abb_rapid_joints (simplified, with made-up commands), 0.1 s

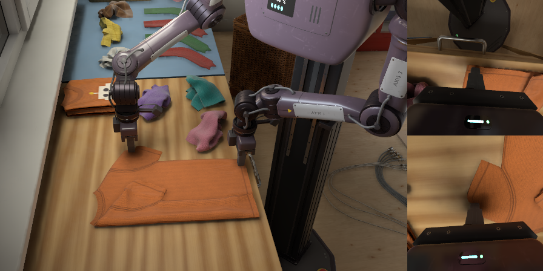R joints -29 25 20 89 -55 -52 86, 239 -420 774, 0 0 -100, 71 70 0, 0. L joints -7 2 -86 78 26 -74 15, 80 -120 775, 0 0 -100, 72 70 0, 0. Torso joints 891. Base. Camera 959 360 1717, -62 -44 -65, -59 80 3
T_ROB_R: MoveAbsJ [-29.4,24.6,20.2,88.6,-54.7,-51.8,86.0], v10, fine, tool0;
T_ROB_R: g_MoveTo 0.0;
T_ROB_L: MoveAbsJ [-6.9,2.0,-85.9,78.3,26.0,-74.2,14.8], v10, fine, tool0;
T_ROB_L: g_MoveTo 0.0;
Set_torso [890.8];
Set_base [0.0,0.0,0.0];

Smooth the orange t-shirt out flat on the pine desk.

T_ROB_R: MoveAbsJ [-29.1,24.5,19.8,88.2,-54.3,-51.7,85.8], v30, fine, tool0;
T_ROB_L: MoveAbsJ [-6.9,2.1,-85.7,78.0,25.8,-74.0,14.8], v30, fine, tool0;
